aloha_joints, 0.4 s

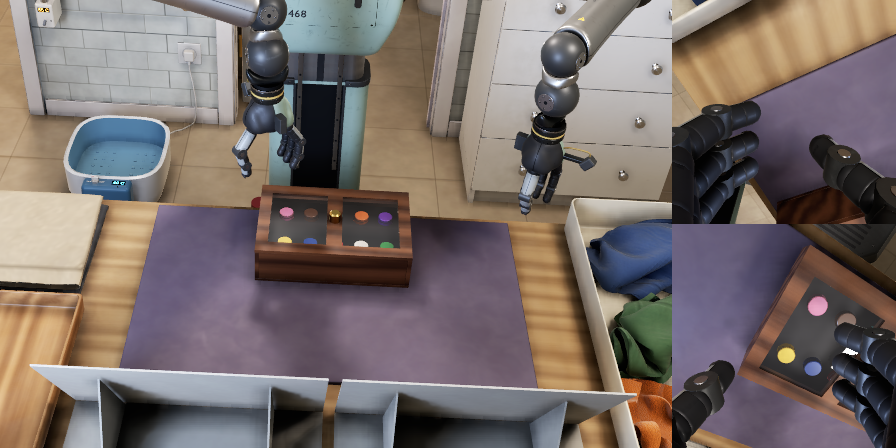R joints 115 29 -108 134 -71 12 71, 366 -101 216, 0 1 -100, -54 84 1, 70, tips 0 -45 145, 23 43 147, 0 42 147, -23 43 147. L joints 122 75 -124 121 -83 5 -77, 406 403 184, 0 0 -100, 86 -50 0, 35, tips 0 28 145, 23 -25 146, 0 -26 147, -23 -25 147. Torso joints 768. Base. Camera 1822 -46 1314, -76 4 -65, 1 100 6
[2.122, 1.317, -2.170, 2.114, -1.451, 0.082, -1.338, 0.28, 0.000, 0.028, 0.145, 0.023, -0.025, 0.146, 0.000, -0.026, 0.147, -0.023, -0.025, 0.147, 2.002, 0.509, -1.879, 2.343, -1.234, 0.202, 1.239, 0.55, 0.000, -0.045, 0.145, 0.023, 0.043, 0.147, 0.000, 0.042, 0.147, -0.023, 0.043, 0.147, 0.768, 0.000, 0.000, 0.000]

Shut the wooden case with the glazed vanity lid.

[2.123, 1.317, -2.170, 2.116, -1.451, 0.082, -1.337, 0.28, 0.000, 0.028, 0.145, 0.023, -0.025, 0.147, 0.000, -0.026, 0.147, -0.023, -0.026, 0.147, 2.005, 0.516, -1.880, 2.347, -1.239, 0.206, 1.235, 0.56, 0.000, -0.045, 0.145, 0.023, 0.043, 0.147, 0.000, 0.043, 0.147, -0.023, 0.043, 0.147, 0.768, 0.000, 0.000, -0.001]
